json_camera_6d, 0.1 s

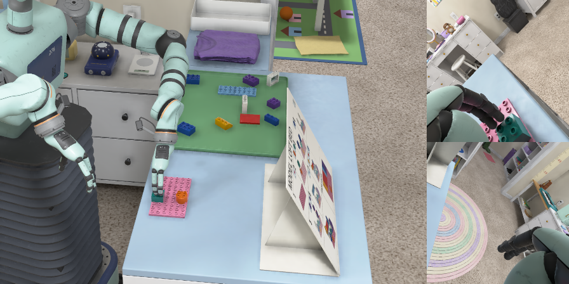R -298 76 1470, -3 81 59, 77 40 -51, 81, tips 13 -10 103, 18 89 104, 3 90 105. L -146 115 1813, -4 82 58, 4 -57 82, 46, tips 12 -10 104, 18 -68 105, 4 -68 105. Base. Camera 1204, 3 -81 -59
{"right": {"position": [-0.298, 0.076, 1.470], "rotation": [0.642, -0.439, 0.628, 0.766, 0.395, -0.507], "gripper": 0.081, "thumb": [0.013, -0.010, 0.103], "index": [0.018, 0.089, 0.104], "middle": [0.003, 0.090, 0.105]}, "left": {"position": [-0.146, 0.115, 1.813], "rotation": [-0.998, -0.057, 0.009, 0.040, -0.575, 0.817], "gripper": 0.046, "thumb": [0.012, -0.010, 0.104], "index": [0.018, -0.068, 0.105], "middle": [0.004, -0.068, 0.105]}, "base": [0.000, 0.000, 0.000]}

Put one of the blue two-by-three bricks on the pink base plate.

{"right": {"position": [-0.298, 0.075, 1.471], "rotation": [0.643, -0.438, 0.629, 0.766, 0.395, -0.508], "gripper": 0.081, "thumb": [0.013, -0.010, 0.103], "index": [0.018, 0.089, 0.104], "middle": [0.003, 0.090, 0.105]}, "left": {"position": [-0.140, 0.079, 1.847], "rotation": [-0.996, 0.014, -0.090, -0.082, -0.577, 0.813], "gripper": 0.046, "thumb": [0.012, -0.010, 0.104], "index": [0.018, -0.068, 0.105], "middle": [0.003, -0.068, 0.105]}, "base": [0.000, 0.000, 0.000]}
